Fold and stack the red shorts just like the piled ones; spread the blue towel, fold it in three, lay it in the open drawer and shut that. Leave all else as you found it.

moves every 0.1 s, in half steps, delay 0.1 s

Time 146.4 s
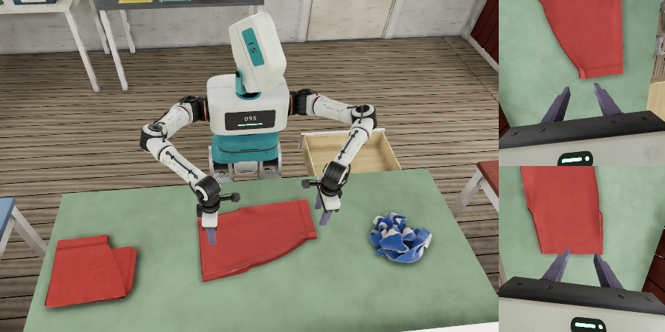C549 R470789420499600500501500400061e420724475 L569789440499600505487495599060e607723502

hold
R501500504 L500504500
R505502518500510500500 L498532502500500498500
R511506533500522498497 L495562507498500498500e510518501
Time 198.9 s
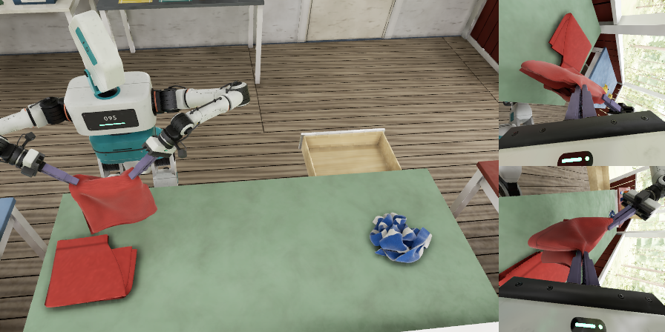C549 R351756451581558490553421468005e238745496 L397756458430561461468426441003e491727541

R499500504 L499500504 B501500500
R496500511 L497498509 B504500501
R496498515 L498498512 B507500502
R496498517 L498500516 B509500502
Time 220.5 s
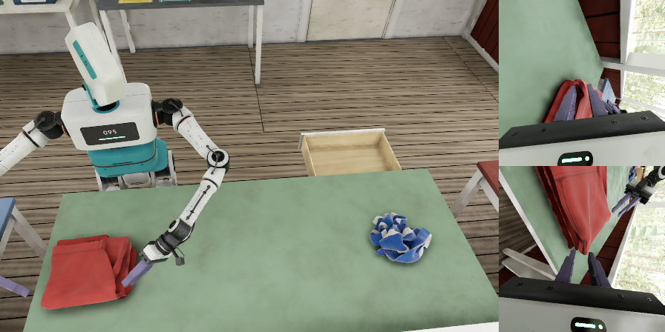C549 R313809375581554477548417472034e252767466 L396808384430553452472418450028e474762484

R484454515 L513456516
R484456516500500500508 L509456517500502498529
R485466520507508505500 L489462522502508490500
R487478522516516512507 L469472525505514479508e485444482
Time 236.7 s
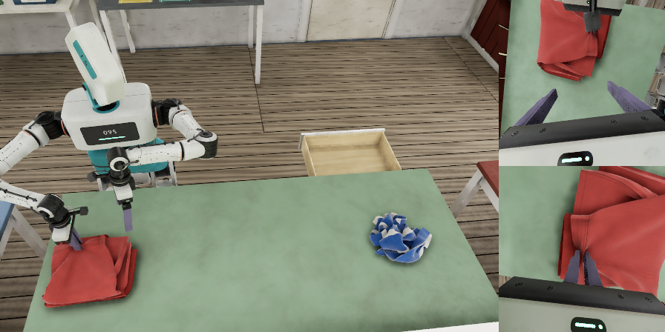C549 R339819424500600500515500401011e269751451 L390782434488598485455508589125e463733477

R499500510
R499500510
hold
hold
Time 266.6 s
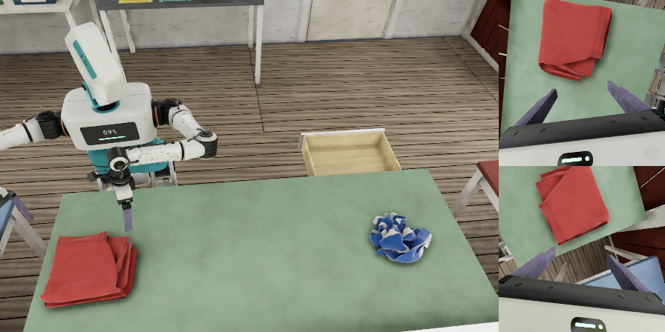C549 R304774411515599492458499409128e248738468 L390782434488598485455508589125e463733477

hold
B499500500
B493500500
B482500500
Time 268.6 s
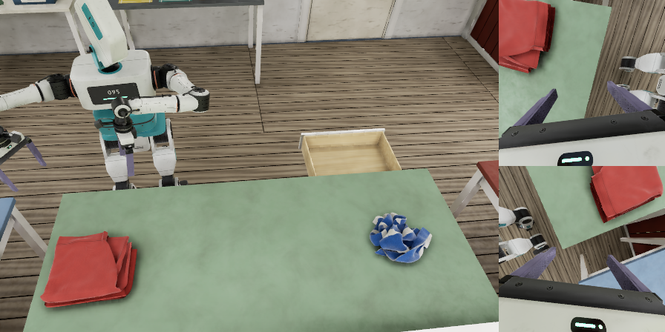C549 R294775472515599493459499409128e239738527 L380782496488598485454508589125e453733542

R502500500 L502500502 B500500530
L502500500 B499500537
R502500500 B499500544
B500500550
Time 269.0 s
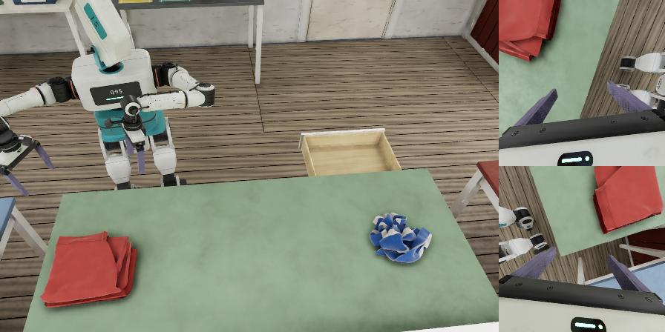C549 R308775467515599494468499405128e248738515 L391782500490598483446508583125e460733554

R502500500 B500500556
B500500561
L502500502 B500500565
B500500569
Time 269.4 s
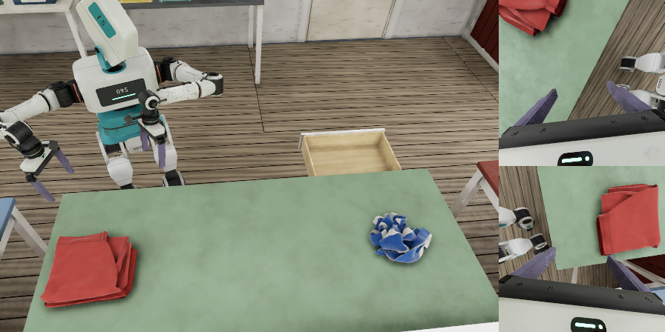C549 R334775462516599497486499401128e267738498 L409782509493598482432508572125e468733575

B500500574
R502498500 B500500577
B500500579
B500500580
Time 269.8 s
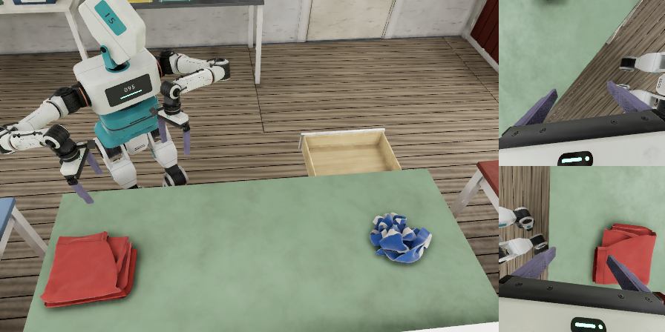C549 R363774462516599500506499400128e287738485 L427782523496598481419508557125e471733596

B500500582
B500500582
B500500582
B500500581
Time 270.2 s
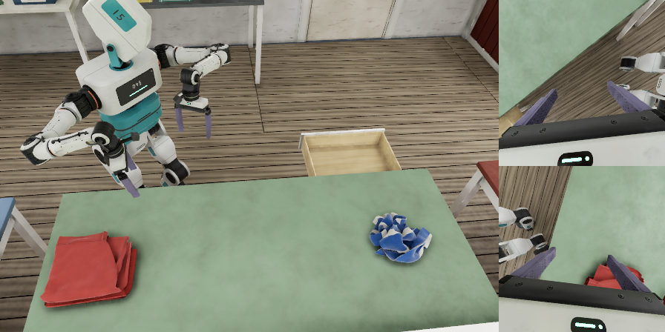C549 R403774471515599505534499406128e328738471 L447782547502598480406508532125e468733634

B500500579
B500500577
B500500574
B500500570
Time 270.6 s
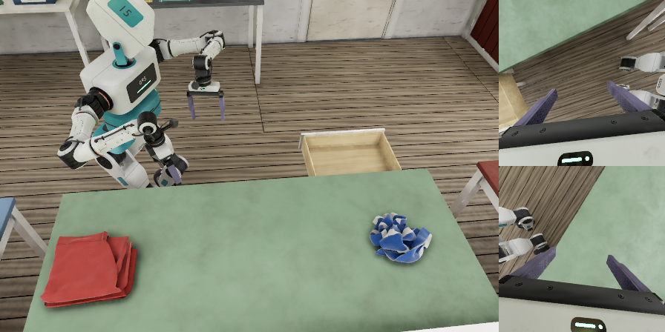C549 R434774487514599508555499417128e360738470 L458782573507598481401508509125e458733661

B500500566
B500500562
R498500500 B500500556
B500500550
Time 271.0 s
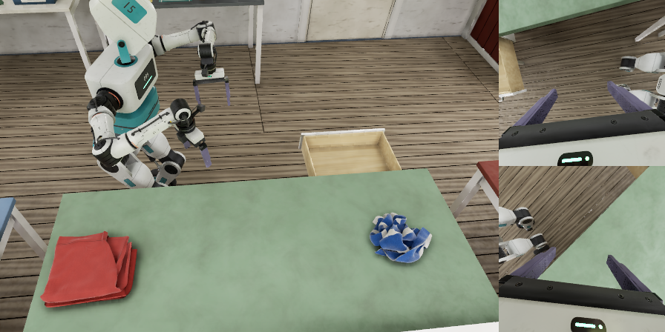C549 R453774504512599511569499428128e381738473 L463782592510598483401508491125e449733677

R500500498 B500500545
R500500498 L500500498 B500500538
B500500531
B500500524
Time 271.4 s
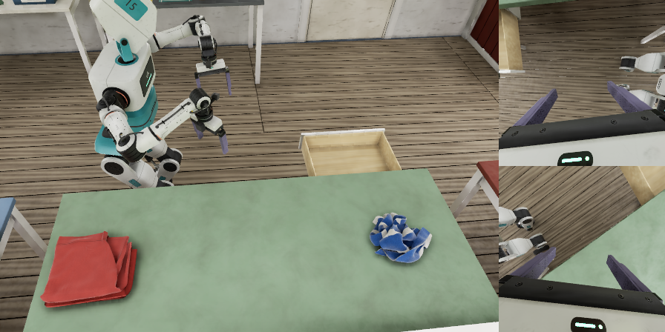C549 R467774521510599512579499439128e401738479 L463782609512598485403508476125e436733691

R500500498 B500500517
R498500498 L500500498 B500500510
B501500503
R500500498 B506500500
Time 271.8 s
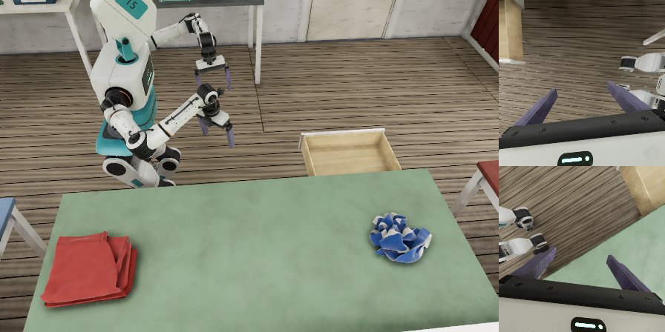C549 R471774526510599513582499443128e406738481 L463782614513598485405508471125e433733694

B515500500
B524500500
B532500500
B539500500
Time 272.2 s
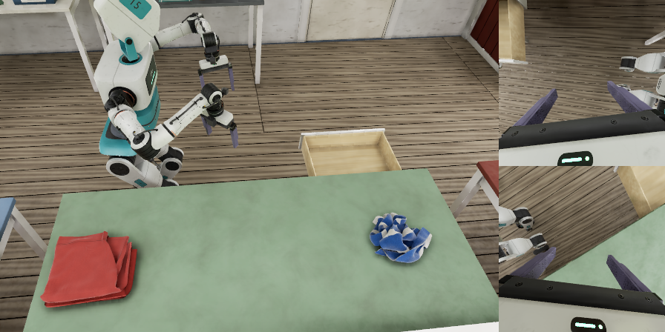C549 R478774526510599513582499443128e415738481 L470782614513598485405509471125e443733694

B546500500
B552500500
B558500500
B562500500
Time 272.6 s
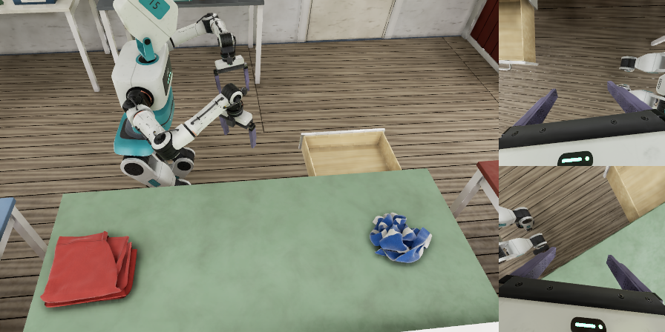C549 R496774526510599513582499443128e431738481 L488782614513598485405509471125e459733694

B565500501
B567500501
B568500500
B568500500
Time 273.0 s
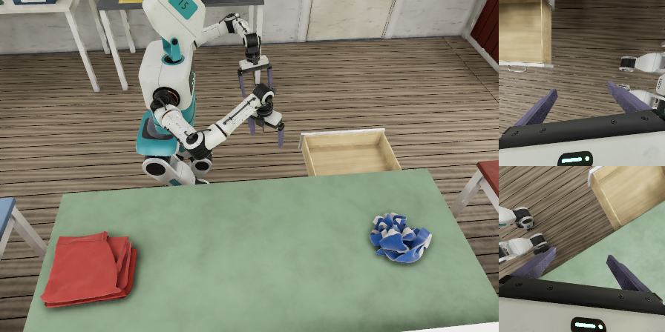C549 R529774526510599513582499443128e468738482 L521782615513598485405508471125e495733694

B567500500
B566500500
B563500500
B558500500
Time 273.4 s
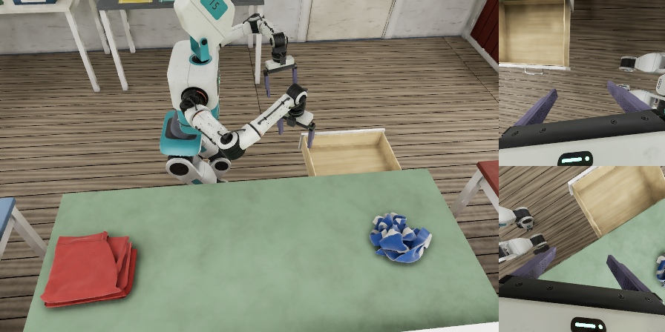C549 R559774526510599513582499443128e497738482 L551782615513598485405508471125e524733695

B553500500
B547500500
B540500500
B533500500
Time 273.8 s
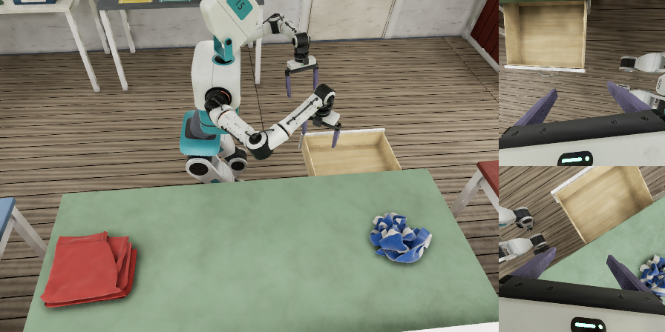C549 R582774527510599513582499443128e518738482 L574782615513598485405508471125e545733695

B525500500
B517500501
B508500500
B502500498
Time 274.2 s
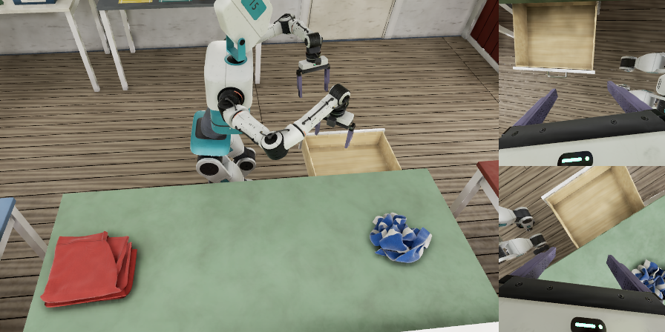C549 R591775527510599513582499443128e526738482 L583782615513598485405508471125e553733695

B501500493
B504500486
R502502500 B506500478
B508500472
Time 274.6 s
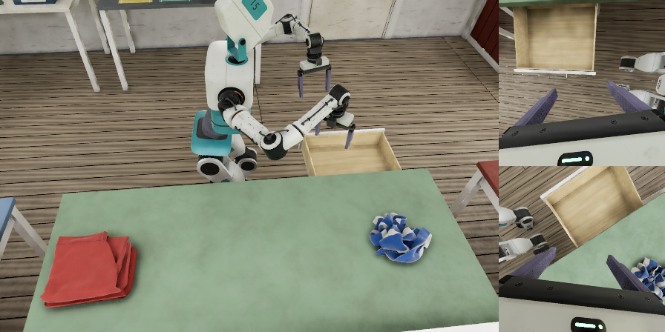C549 R590774524510599513581499441128e524738481 L584782613513598485404508473125e556733693

R498500498 B510500465
L500500498 B511500459
B512499453
B514499447
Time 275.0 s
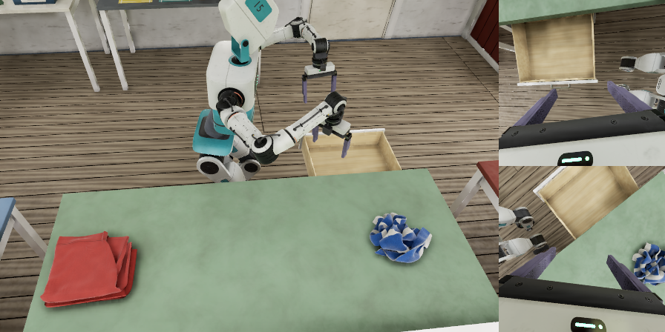C549 R584774510512599511573499432128e511738474 L589782599511598484401508485125e573733680

R500500498 B516499441
B517499437
B517499433
R498500498 B518499429
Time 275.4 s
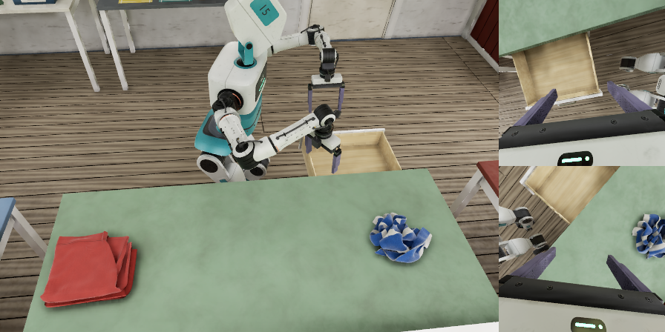C549 R571774490514599509559499419128e492738468 L593782576507598482400508504125e592733658

B519499425
L500500498 B520499422
B521498420
B522498419
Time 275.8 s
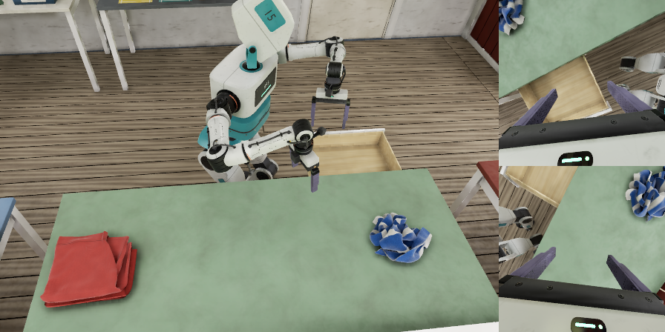C549 R550774469515599505539499408128e467738466 L591782548503598481404508527125e610733627

B522498418
B521499418
B521499418
B521498419
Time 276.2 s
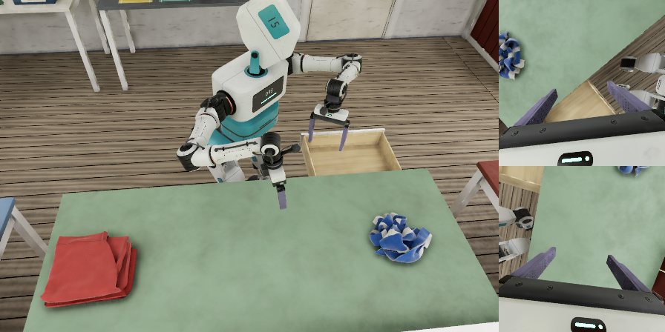C549 R526774454516599502517499402128e448738469 L583782522499598481412508547125e619733599

B521498420
B520499422
B519499425
B519499429
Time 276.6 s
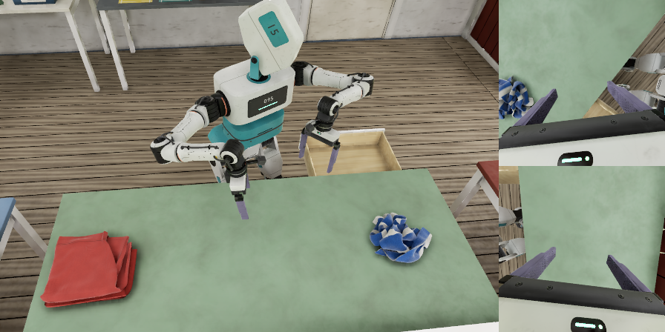C549 R492774444516599497490499401128e419738481 L566782493493598482429508570125e621733554

B518499433
B516499437
B515499441
B514499447
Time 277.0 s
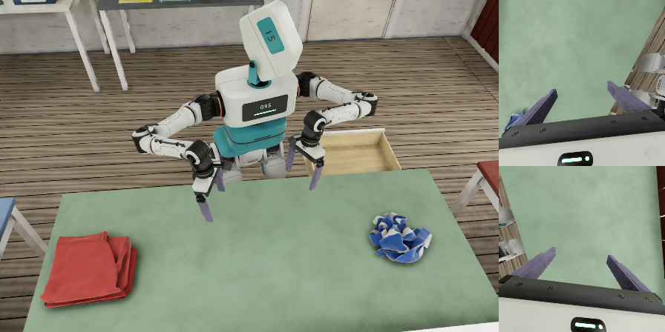C549 R466774442515599494470499405128e403738493 L549782475490598483444508583125e615733524

R502500500 B513499453
B511499458
B509500464
R500500500 L502500502 B507500471
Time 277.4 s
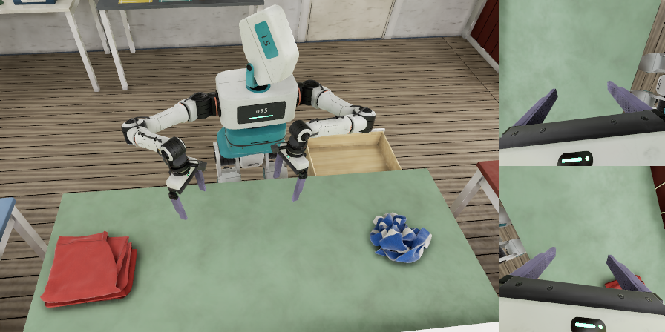C549 R450774443514599492458499409128e395738500 L536782466488598485455508589125e609733509

R502500500 B505500479
B504500486
R502500500 B502500492
hold
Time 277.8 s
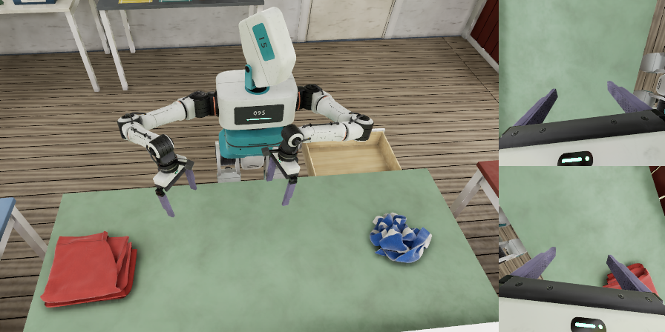C549 R441774445514599491451499413128e390738506 L528782462487598486462508592125e605733499

hold
hold
hold
hold
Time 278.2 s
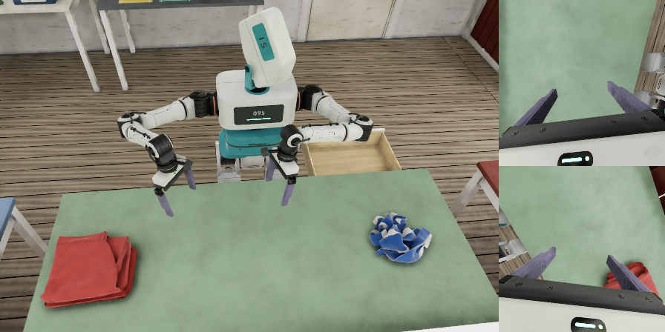C549 R441774445514599491451499413128e390738506 L528782462487598486462508592125e605733499

R534502509499498496500 L538500500502486500500
R569506516497498494500 L577502501502470500500
R584506518497498494500 L593502502502466500500
R580506519497498492500 L591502503504466499500
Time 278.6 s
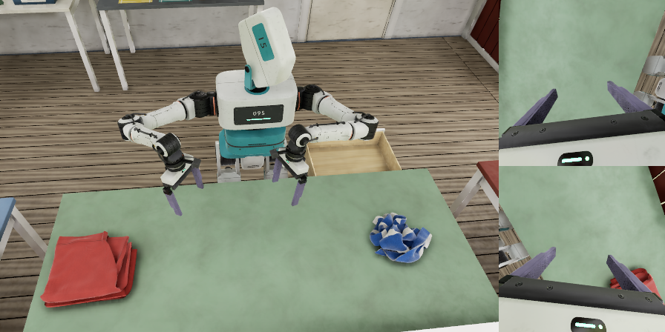C549 R451775448516598490452499412128e391739505 L539782462489598485449508586125e611734503

R578506519497496492500 L589502503504466499500
R578506519497496492500e518494483 L591502503504466499500e549498543
R580506519497498492500 L591502501504466499500
R580506519497498492500 L589502501504466499500
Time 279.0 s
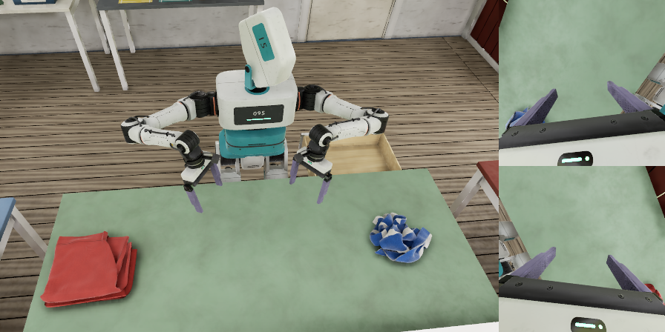C549 R470777452522597488454499411128e397738499 L562783463493599485427505568125e626736515

R580506519497496492500 L589502503504466497500
R580506519497496492500 L591502503504466497500
R578506519497498490500 L591502503504466499500
R578506519497498490500e531496477 L589502503504466499500
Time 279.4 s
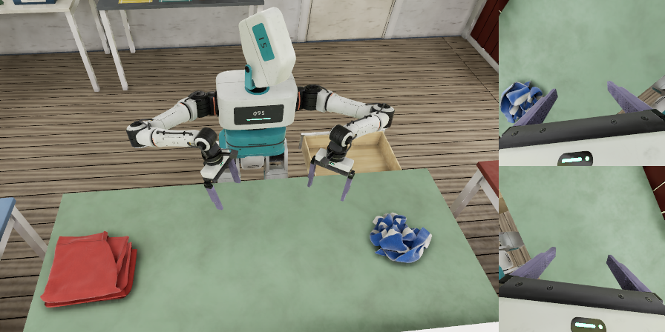C549 R486778456527595486456499410128e402738495 L579783463497599486413504549125e632737522

R580506519497496492500e539492474 L589502503504466497500
R580506519497496492500e541494474 L591502503504466497500
R580506519497496492500e541494476 L589502501504466499500
R578506519497498492500e545498475 L589502503504466499500
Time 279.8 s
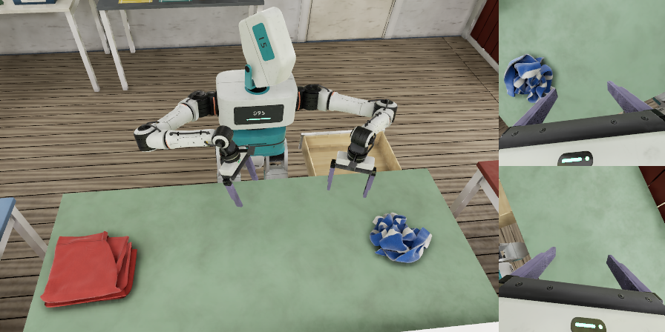C549 R506780461533593484458500409128e412736488 L602784464500599489402503522125e639740532

R578504519497498492500e549502475 L589502503502466498500
R580506519497496492500e549500477 L589502503502466498500
R580506519497496492500e551500478 L589502503504466497500
R578506519497498492500e552496482 L589502503504466499500
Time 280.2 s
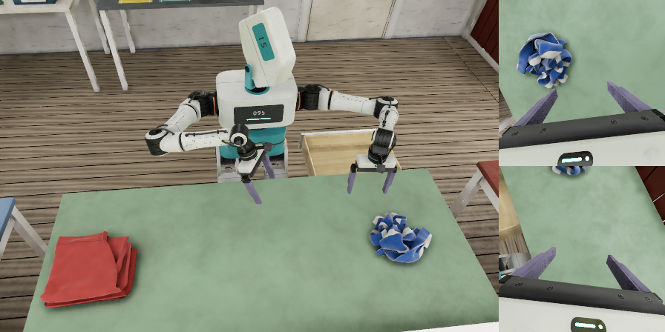C549 R523781465538591483460500408128e424736482 L622784465504600492400503495125e641741538

R578506519497498492500 L589502503504466499500
R573504517497498492500 L583502504502468498500
R546502511499498494500 L551500501502480498500
L516500500
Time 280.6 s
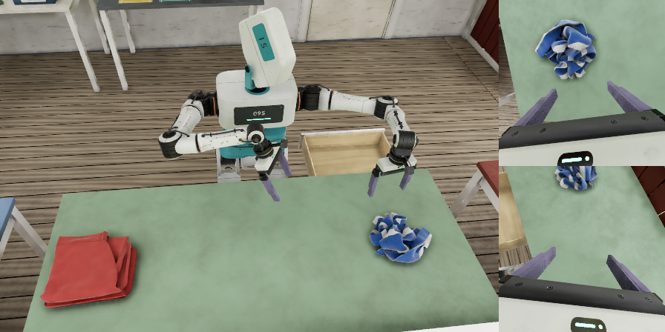C549 R537782469542589482461500408128e433735480 L638785466505600495403503474125e642741539

L500498498500500498500
L498500500
hold
L500504500500502500487
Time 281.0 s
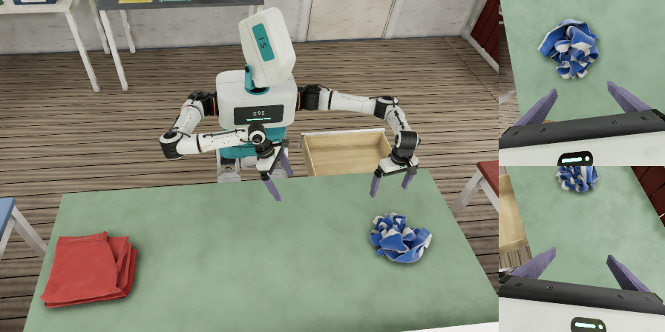C549 R538782469543588482461500408128e435736479 L638784465505600495404504474125e642741539

L500524498502512500500
L499548496502520500471e503506504
L499560496504524499500
L499558496504526499480
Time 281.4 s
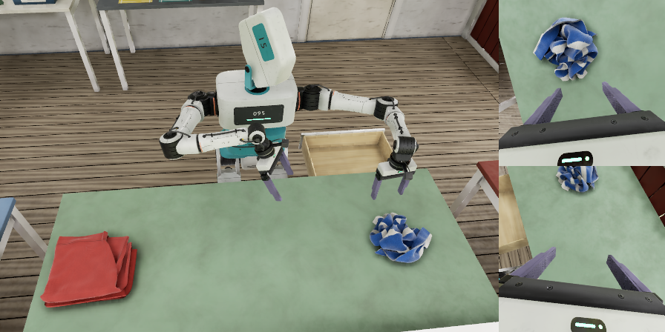C549 R538782469543588482461500408128e434736479 L638793465505600497401505486096e642743540

L499558496504526499500
L499558496502526500485
L499558496502524500500
L501558496504524499485
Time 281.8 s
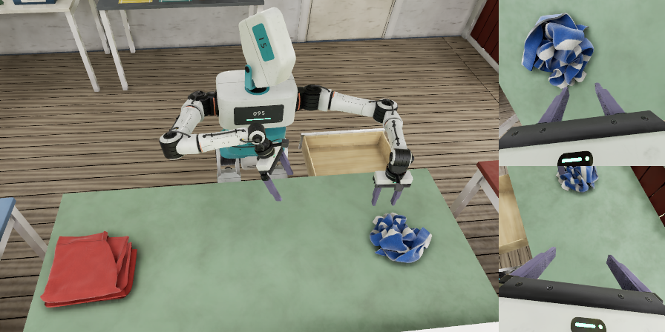C549 R538782469543588482461500408128e434736479 L638806464505600498400505506065e642747539

L499558494504526499500
L499556496504524499500
L500544498502514500500
L500532498
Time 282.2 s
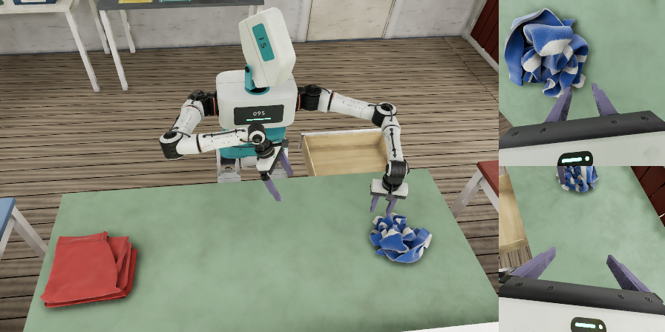C549 R538782469543588482461500408128e434736479 L638818463505600501403505522050e642750537

L500526500
L500526500
L500526500
L500526500
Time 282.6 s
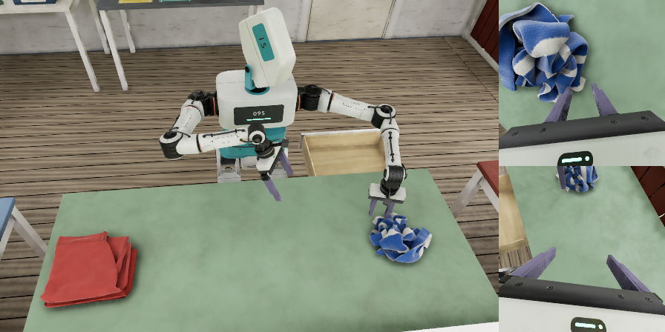C549 R538782469543588482461500408128e434736479 L638824463505600500403505522050e642752537

L500520500
L500512500
L500512500
L502512500
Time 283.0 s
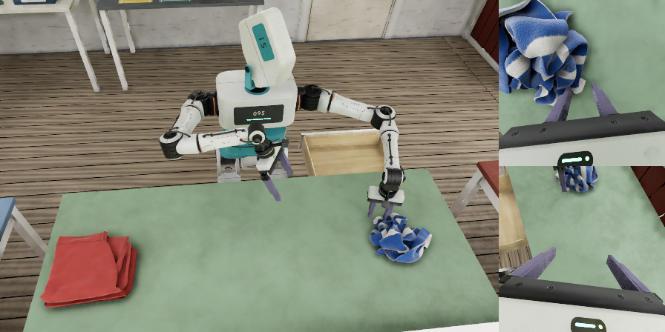C549 R537782469543588482461500408128e434736479 L638827463505600500403505522050e642753537

L502512500e500496498
L500512500
L500510498
L500512500
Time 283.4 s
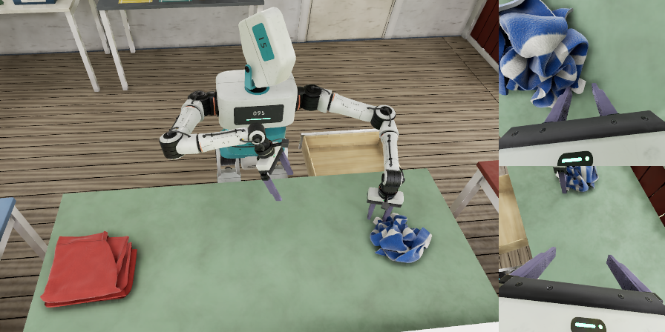C549 R537782469543588482461500408128e434736479 L638829463506600500403505522050e642753537

hold
hold
L500508500500500502493
hold
hold
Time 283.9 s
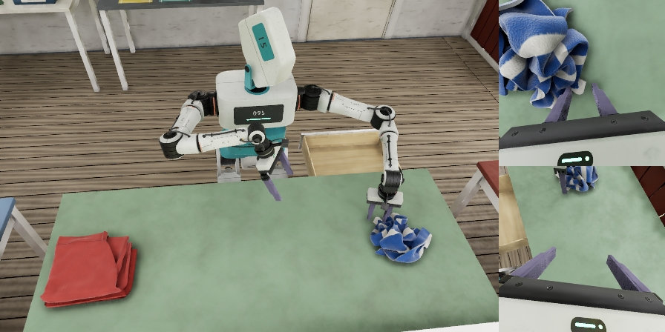C549 R537782469543588482461500408128e434736479 L638830463506600500403506522050e642753537

hold
L498506502502500502494
hold
hold
